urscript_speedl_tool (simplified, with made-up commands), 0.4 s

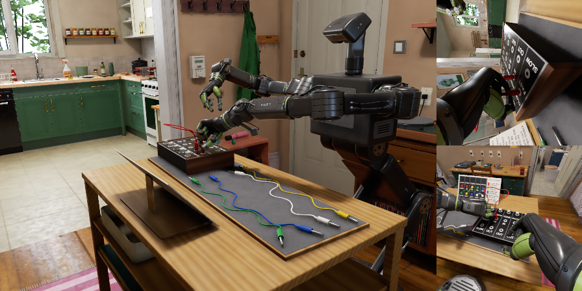R -20 252 1481, 30 81 -50, -87 1 -50, 13, tips 15 27 125, 15 66 125, 6 44 74, -10 40 66, -22 39 59. L -80 357 1251, -65 71 -27, 45 6 -89, 1, tips 16 -34 106, 19 -56 108, 7 -45 63, -10 -43 56, -22 -42 51. Base. Camera 450, -1 27 96, 100 3 0

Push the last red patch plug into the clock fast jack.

right: speedl(in_tool([0.001, 0.001, 0.000, 0.00, 0.00, 0.00]), a=5)
right: rq_move(221)
right: set_thumb([0.000, 0.000, 0.000])
right: set_index([0.000, 0.000, 0.000])
right: set_middle([0.000, 0.000, 0.000])
right: set_ring([0.000, 0.000, 0.000])
right: set_little([0.000, 0.000, 0.000])
left: speedl(in_tool([0.001, 0.002, 0.006, 0.00, 0.00, 0.00]), a=5)
left: rq_move(255)
left: set_thumb([0.000, 0.000, 0.000])
left: set_index([0.000, 0.000, 0.000])
left: set_middle([0.000, 0.000, 0.000])
left: set_ring([0.000, 0.000, 0.000])
left: set_little([0.000, 0.000, 0.000])
set_base([0.000, 0.000, 0.000])
